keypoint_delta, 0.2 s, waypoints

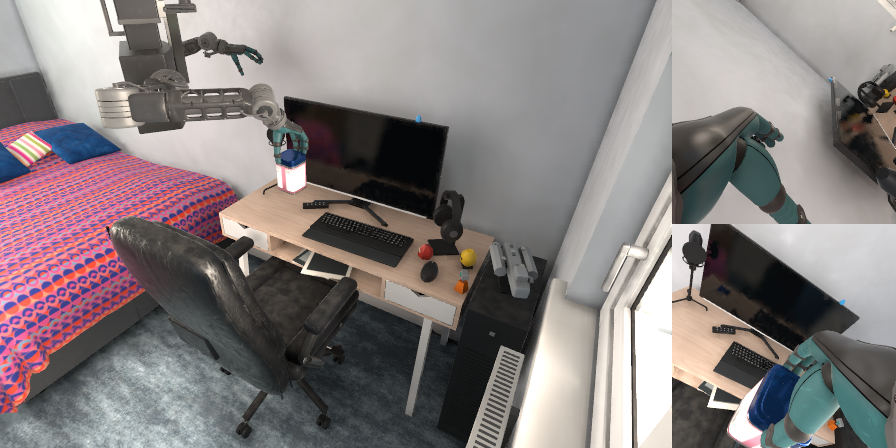R -148 505 1174, -1 100 2, 58 -1 81, 75, tips 14 2 125, 21 92 126, 4 93 125, -12 93 122. L -404 418 2008, 55 83 10, -82 51 26, 96, tips 15 12 123, 21 -106 124, 4 -106 125, -13 -107 122. Base. Camera 1023, 0 55 84, 100 -1 0

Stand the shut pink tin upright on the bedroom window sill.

R486483448509499510489501487t500539495i499480500m500490499r500494500 L500500500t500500500i500500500m500500500 B500500500
